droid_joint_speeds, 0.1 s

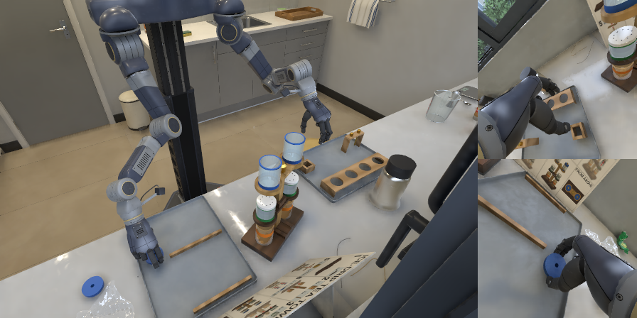R joints -8 31 62 64 3 -57 -57, 542 -379 21, 0 0 -100, 100 -1 0, 51, tips 15 14 124, 24 79 125, 6 80 125, -10 40 61, -21 40 55. L joints 53 42 -59 98 25 -83 23, 543 281 233, 0 -1 -100, -99 -12 0, 72, tips 15 -3 124, 24 -90 125, 7 -90 125, -10 -40 66, -22 -40 59. Torso joints 700. Base. Camera 1078 -390 800, -65 41 -64, 54 84 -1

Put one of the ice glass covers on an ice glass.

[-0.09, 0.00, -0.04, 0.28, -0.04, -0.25, 0.11, 0.62, 0.000, 0.000, 0.000, 0.000, 0.000, 0.000, 0.000, 0.000, 0.000, 0.000, 0.000, 0.000, -0.002, 0.001, -0.012, 0.01, 0.00, 0.00, 0.01, 0.00, 0.00, 0.00, 0.26, 0.000, 0.000, 0.000, 0.000, 0.000, 0.000, 0.000, 0.000, 0.000, 0.000, 0.000, 0.000, 0.000, 0.000, 0.000, 0.000, 0.000, 0.000, 0.00]
